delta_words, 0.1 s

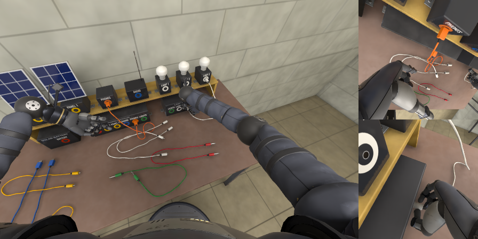R 49 628 551, -40 89 22, 90 34 26, 8, tips 17 31 106, 18 63 108, 7 44 70, -10 41 61, -22 39 55. L -304 470 333, 97 26 -1, 25 -94 -24, 71, tips 15 12 123, 15 -104 124, 6 -44 74, -10 -40 66, -21 -39 60. Base. Head 0 53. Camera 656, 0 80 61, 100 0 0

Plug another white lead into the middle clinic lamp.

R right 0 close 1t500500500i500499500m500500503r500500502l500499503 L right 0 open 1t500500500i500498500m500500500r500500500l500500500 B500500500
